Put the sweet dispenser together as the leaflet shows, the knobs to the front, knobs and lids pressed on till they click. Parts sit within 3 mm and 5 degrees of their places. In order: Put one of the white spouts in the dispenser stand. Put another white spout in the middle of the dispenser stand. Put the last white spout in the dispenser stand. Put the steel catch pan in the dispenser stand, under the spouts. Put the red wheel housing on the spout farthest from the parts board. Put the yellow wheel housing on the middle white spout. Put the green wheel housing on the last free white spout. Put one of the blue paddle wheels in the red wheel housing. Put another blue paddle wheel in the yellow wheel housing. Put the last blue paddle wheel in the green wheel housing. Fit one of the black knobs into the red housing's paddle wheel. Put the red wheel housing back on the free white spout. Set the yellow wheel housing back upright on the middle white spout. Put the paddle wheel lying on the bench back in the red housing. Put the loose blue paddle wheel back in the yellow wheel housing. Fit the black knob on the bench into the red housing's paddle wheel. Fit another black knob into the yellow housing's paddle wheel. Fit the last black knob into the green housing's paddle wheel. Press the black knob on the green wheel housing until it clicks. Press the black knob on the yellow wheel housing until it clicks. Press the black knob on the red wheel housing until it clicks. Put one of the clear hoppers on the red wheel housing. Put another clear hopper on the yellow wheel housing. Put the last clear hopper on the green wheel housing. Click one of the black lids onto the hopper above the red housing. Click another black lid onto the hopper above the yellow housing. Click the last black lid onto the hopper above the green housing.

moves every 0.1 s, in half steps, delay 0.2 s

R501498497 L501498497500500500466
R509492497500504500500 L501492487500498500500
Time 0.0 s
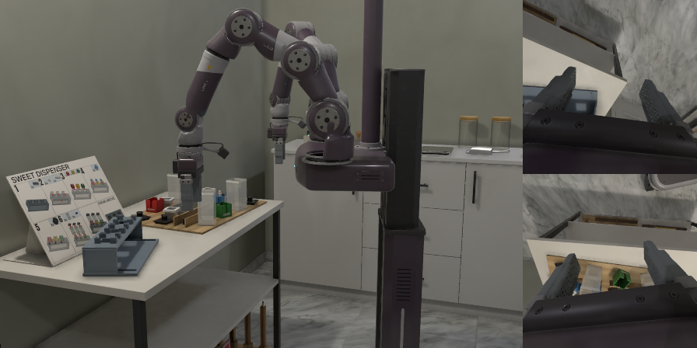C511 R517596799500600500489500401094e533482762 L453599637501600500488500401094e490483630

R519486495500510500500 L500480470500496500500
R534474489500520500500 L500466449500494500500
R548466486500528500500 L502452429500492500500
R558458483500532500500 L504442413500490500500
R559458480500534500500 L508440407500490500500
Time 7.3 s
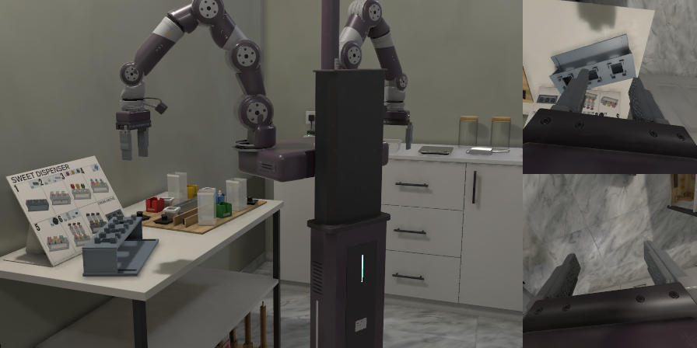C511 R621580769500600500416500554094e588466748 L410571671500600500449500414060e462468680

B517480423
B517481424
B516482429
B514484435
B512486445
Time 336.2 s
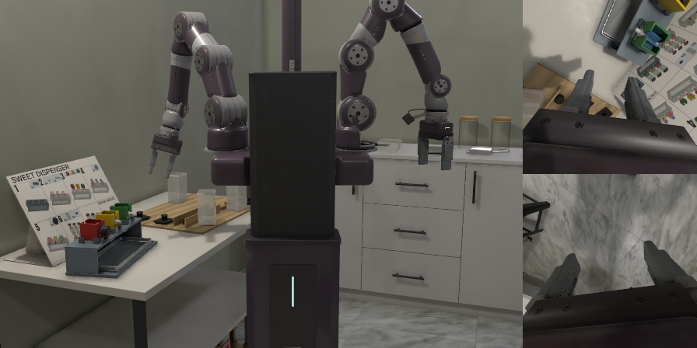C511 R626580675500600500463500593094e587465677 L415596733473595488406471483046e447477719

L517504542520470501500
L517506544520468501500
L515506546520468501500
L518510546520468501500
L518510546520468498500
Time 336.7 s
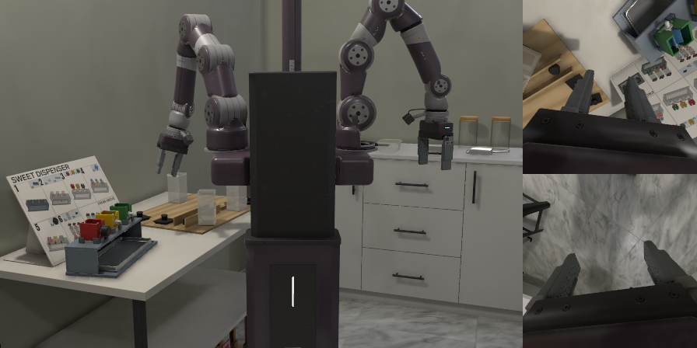C511 R626580675500600500463500593094e587465677 L419598744472596496416474452046e450480722

L517512547520470498500
L517514550521470497500
L519520553520468495500
L519526553519468494500
L519538553519470494500
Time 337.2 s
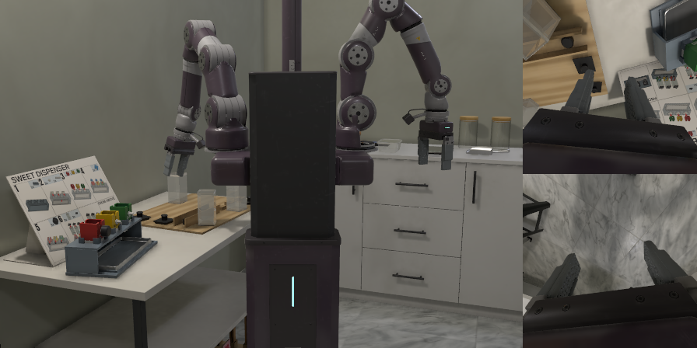C511 R626580675500600500463500593094e587465677 L424602757473596505434486426046e453485727

L518544549517472495500
L513546532513480496500
L506540519509490497500
L503524506
L501508501
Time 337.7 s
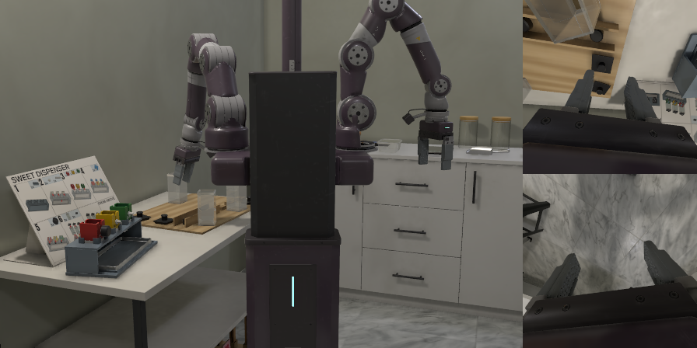C511 R626580675500600500463500593094e587465677 L428613769475596511454499411046e454496733

hold
hold
hold
hold
B503499500
B513495500
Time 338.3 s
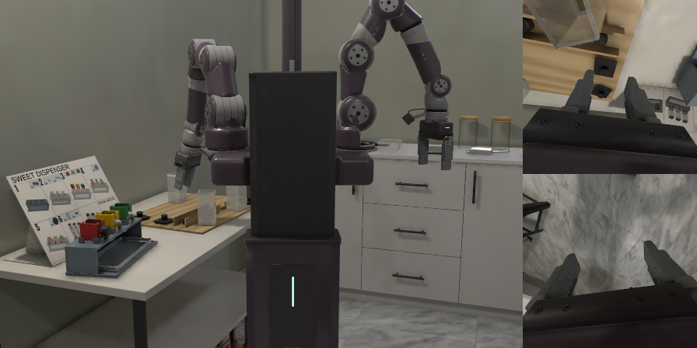C511 R626580675500600500463500593094e587465677 L429615770475596513454500411046e454497733

B526490500
B539485500
B548481500
B555478500
B558477500
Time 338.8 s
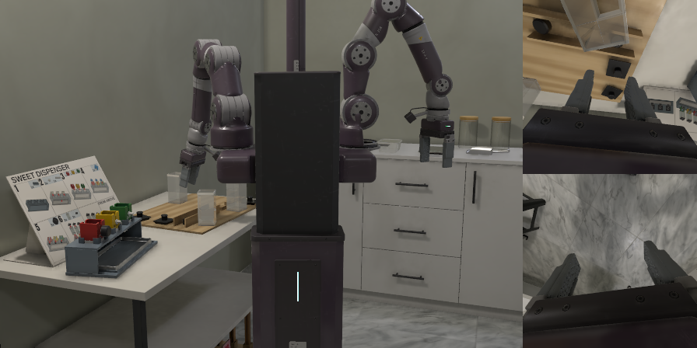C511 R632580689500600500463500593094e594465692 L435615784475596513454500411046e460497748

B556478500
B550481501
B542484501
B530488500
B516493500
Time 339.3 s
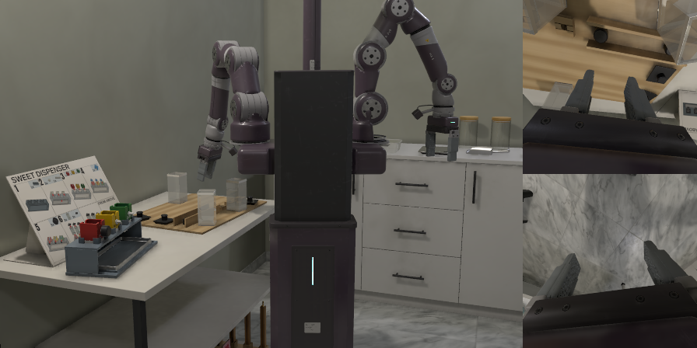C511 R644580717500600499463501593094e605465719 L446615812475596512454500411046e471497775

hold
hold
L496498496
hold
hold
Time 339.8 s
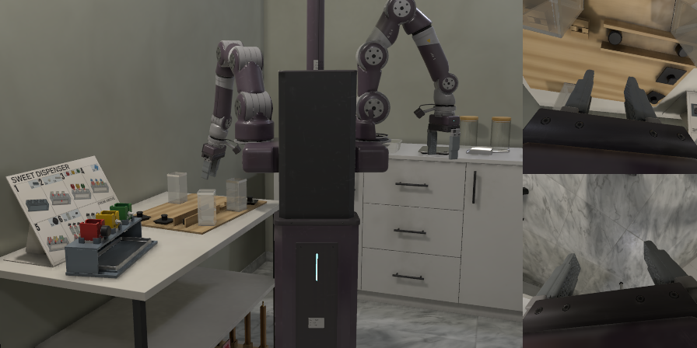C511 R645580720500600500463500593094e607465723 L448614814475596513454500411046e473497779

hold
hold
hold
L500514497
L500532497
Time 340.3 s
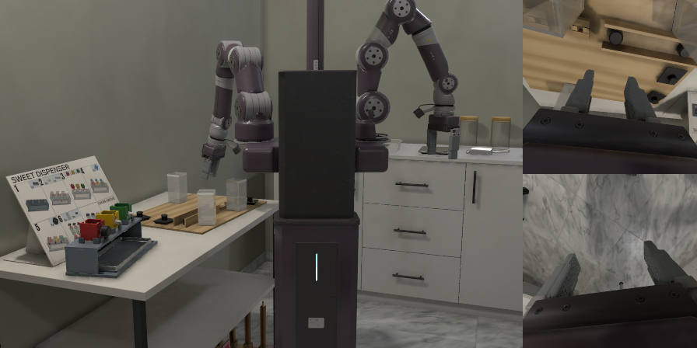C511 R645580721500600500463500593094e607465723 L448615815475596513454500411046e473497779

L500554497
L502570496
L502578493
L500574494
L502562496
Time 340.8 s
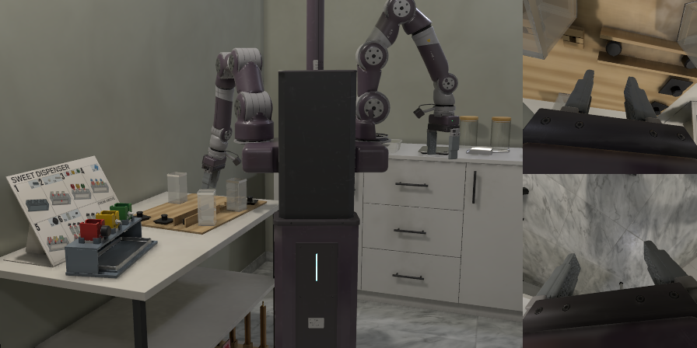C511 R645580721500600500463500593094e607465723 L448630814475596512454500411046e472510781

L501542499
L501520499
hold
L500498500
hold
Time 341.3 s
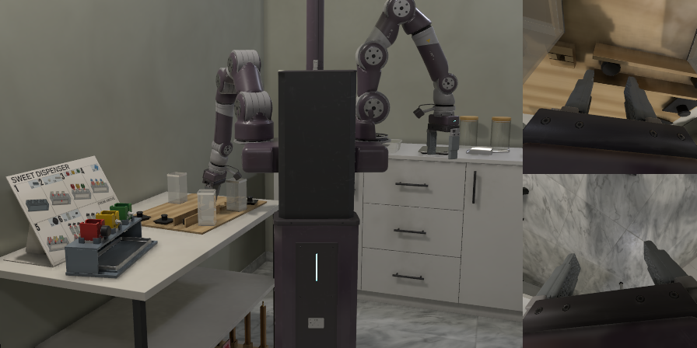C511 R645580721500600500463500593094e607465723 L448640813475596512454500411046e472520781

L499500499
L494506500
L491512503
L491518503
L497520500
L500518500
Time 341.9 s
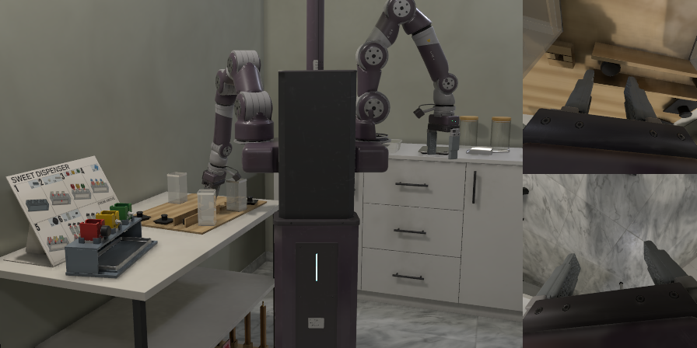C511 R645580720500600500463500593094e607465723 L447641814475596513454500411046e471523781

L500516500
L501518499
hold
hold
hold
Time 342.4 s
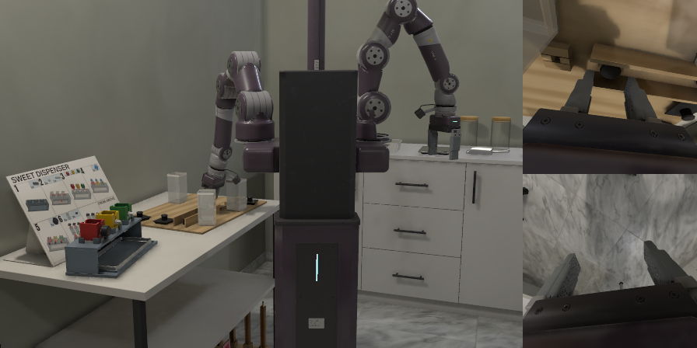C511 R646581720500600500463500593094e607465723 L447643814473596513455499411046e472525781

L500508500500500497500
L499498499500500500500
L499480499
L500462500
L501454499500500497500
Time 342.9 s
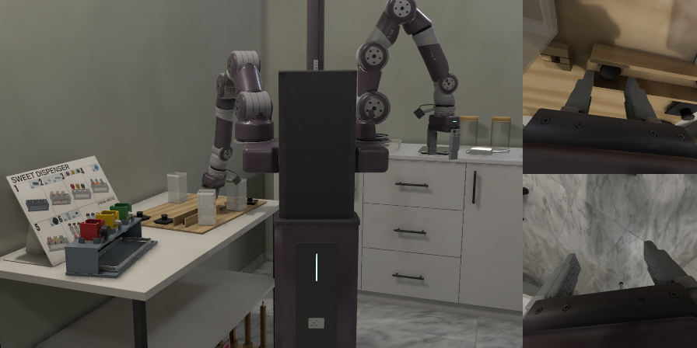C511 R645580721500600500463500593094e607465723 L447643814473595513455499411046e473523780

L502460496
L501494499500500497500
L500528500499500496500
L500530500
hold
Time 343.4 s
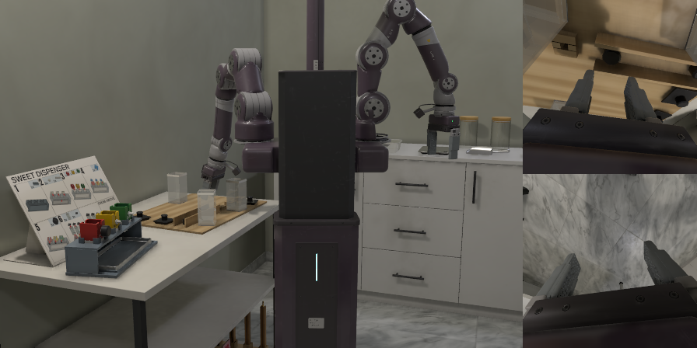C511 R645580720500600500463500593094e607465723 L447636814475596513454500411046e472519780

hold
hold
hold
L501512499
L501524499
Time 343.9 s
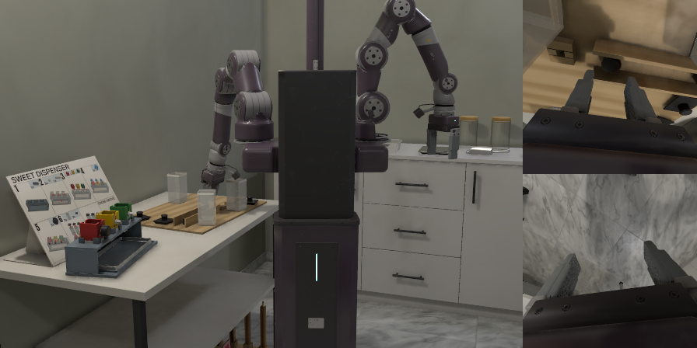C511 R645580720500600500463500593094e607465723 L447639814476596513454500411046e471520781

L501526499
L500520500
L499518499
L499502499
hold
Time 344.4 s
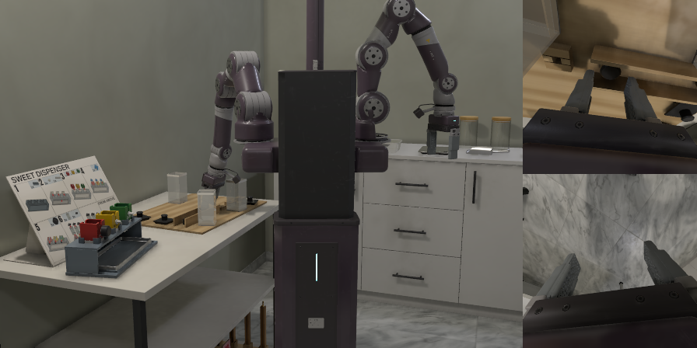C511 R645580721500600500463500593094e607465723 L447643814475596512455500411046e472524781

hold
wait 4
L501490499
L501472499
L500458500
L499454499
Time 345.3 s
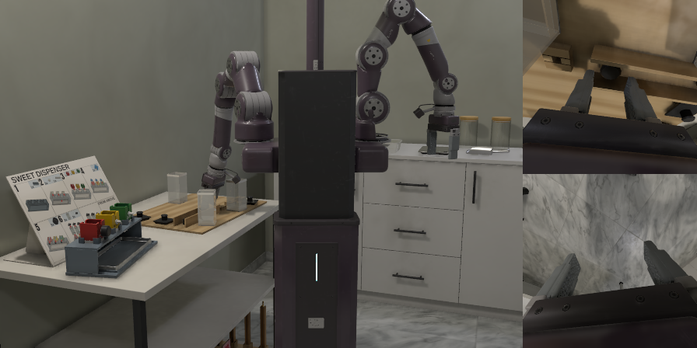C511 R645580721500600500463500593094e607465723 L447642814476596513454500411046e472521781

hold
L500512500
L501532499
L501522499
hold
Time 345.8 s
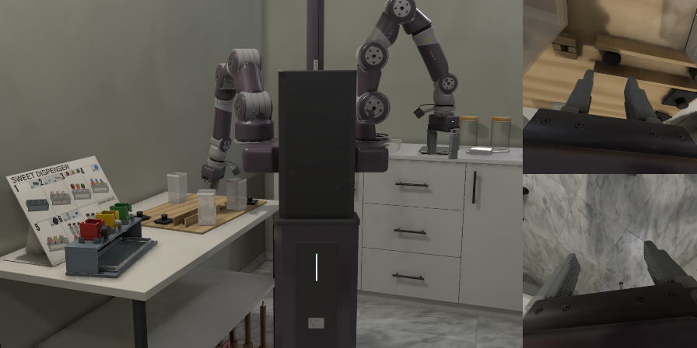C511 R645580720500600500463500593094e607465723 L447638814476596512454500411046e472519780

hold
hold
hold
L499512501
L496524501
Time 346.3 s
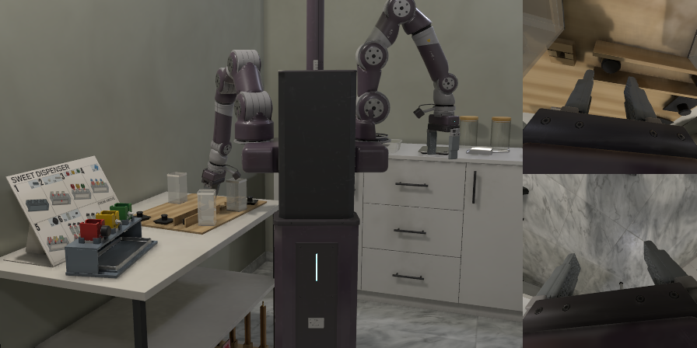C511 R645580720500600500463500593094e607465723 L447639814476596513454500411046e472520780

L497526500
L500522500501500501500
L500518500
L500524500
hold
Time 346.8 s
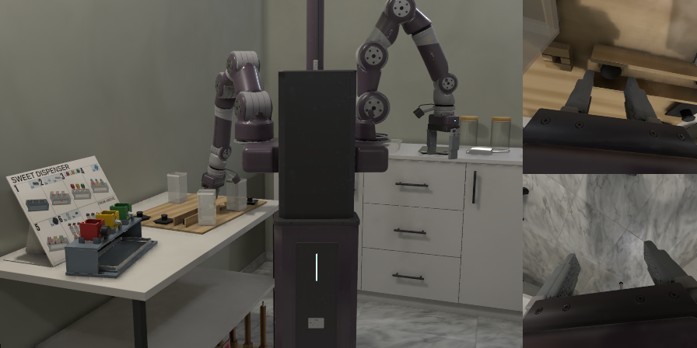C511 R646580720500600500463500593094e607465723 L447643814474596513455500411047e472525780

hold
hold
hold
L500512500500500497500
L500500500500500500500
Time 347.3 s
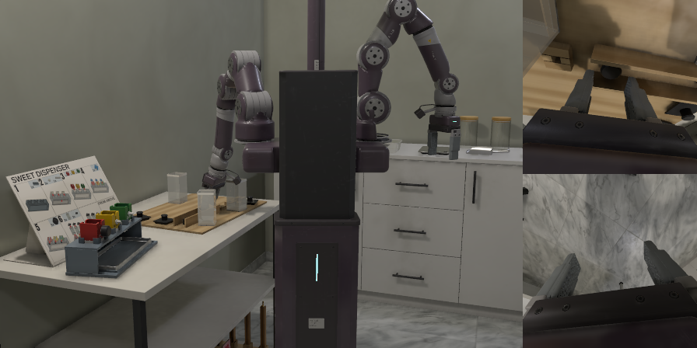C511 R646581720500600500463500593094e607465723 L447643814473595513455499411047e473526780

L500484500
L500466500
L500452497499500496500
L502452496496500493500
L503476497492500486500
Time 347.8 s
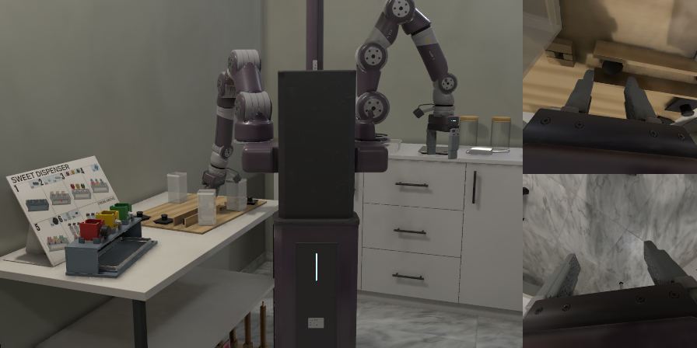C511 R645580721500600500463501593094e607465723 L447639814472595513455499411046e473519779

L501504499490500477497
L501522499490500477500
L500526497494500484500
L500516500497500491500
hold
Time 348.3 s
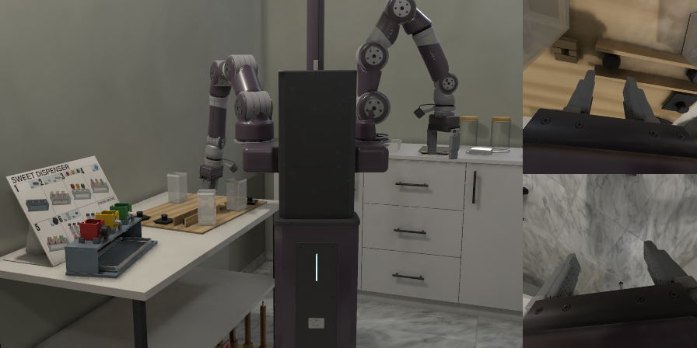C511 R645580721500600500463500593094e607465723 L448637814487599506455500411043e464514790

L501498499
hold
hold
L500516500
L501534499
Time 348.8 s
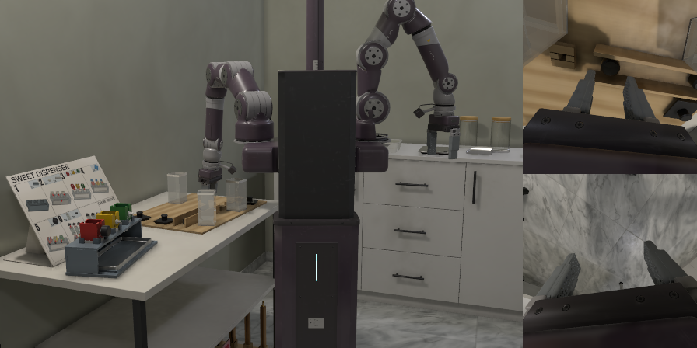C511 R645580720500600500463500593094e607465723 L448639814489599506455500411043e463515791

L503542497
L501540499
L500530500
L500518500
L499506501
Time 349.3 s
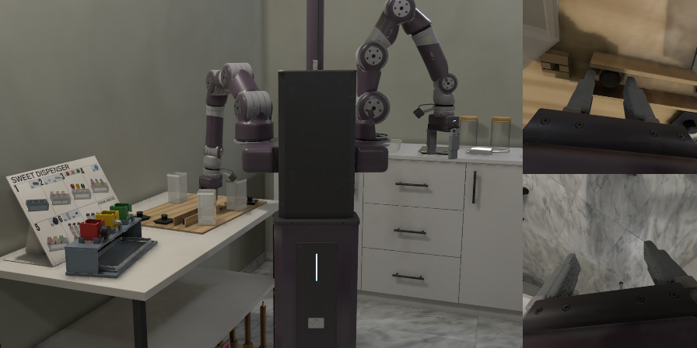C511 R645580721500600500463500593094e607465723 L448648813490599505455500411043e463524792

hold
hold
L500498497500500500479
hold
hold
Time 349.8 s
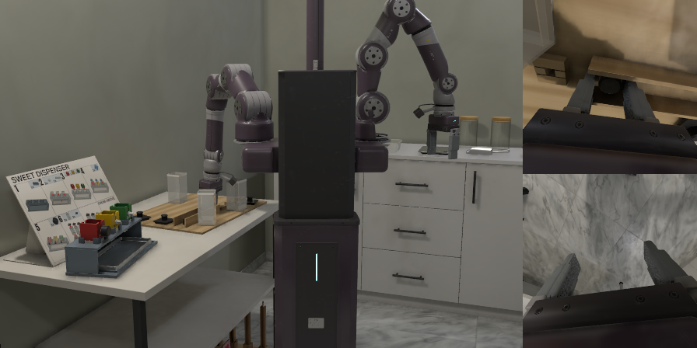C511 R645580721500600500463500593094e607465723 L448649814489599506455500411043e463525792

L500500500
hold
hold
L500480500
L496458501
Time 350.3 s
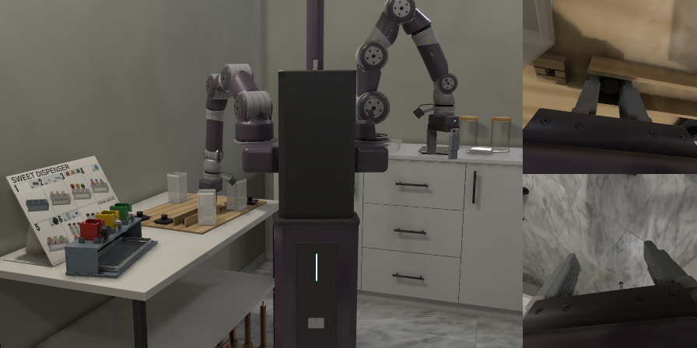C511 R645580721500600500463500593094e607465723 L448649814489599506455500411031e463525792

L488430505
L474420508
L443440521
L421478527499500501500
L420522528
